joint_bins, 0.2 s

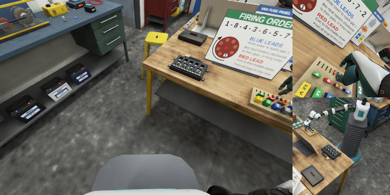R joints 30 62 69 45 -69 18, 465 -708 77, 0 0 -100, 80 -59 0, 15, tips 15 26 124, 15 68 126, 6 44 74, -10 40 66, -21 39 59. Torso joints 301. Base. Camera 101 -8 531, 59 0 -81, -1 -100 0

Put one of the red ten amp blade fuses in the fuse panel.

127 128 128 129 129 128 39 128 128 128 128 128 128 128 128 128 128 128 128 128 128 128 128 128 128 128
